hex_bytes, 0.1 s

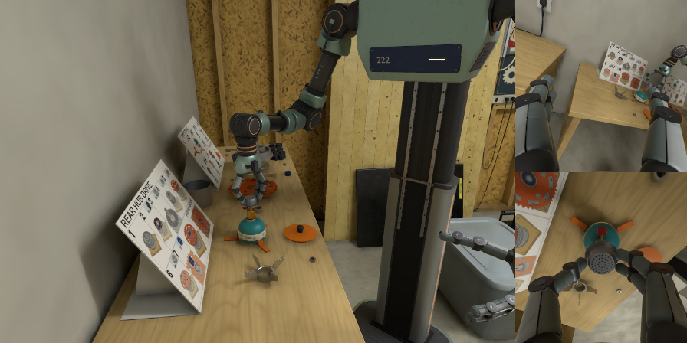R -46 445 930, 0 100 0, 79 0 62, 40, tips 0 -29 145, 12 28 147, -12 28 147. L 341 386 467, -99 7 15, 11 -38 92, 126, tips 0 75 145, 12 -74 147, -12 -74 147. Base. Camera 598, -2 36 93, 100 5 0

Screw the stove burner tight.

7FF7FE809800800800C5A80082B8008007CC8008007D8800800800800800800800000800800800800800800800800800800800800
